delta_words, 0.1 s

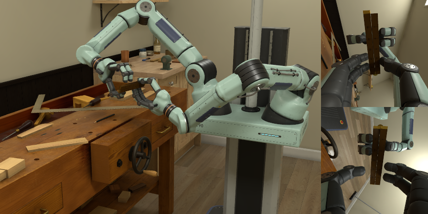R -144 384 1733, 69 42 -58, 33 -91 -27, 44, tips 0 -34 158, 15 33 160, -15 33 160. L -90 386 1768, -69 -42 58, 32 -91 -27, 24, tips 0 24 176, 15 -24 178, -15 -23 178. Camera 1455, 0 26 96, 100 0 0

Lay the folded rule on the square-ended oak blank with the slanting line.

R right 9 up 4 near 8 tipaway 0 open 1t500500500i500500500m500500500 L right 0 close 15t500481493i500516495m500516495
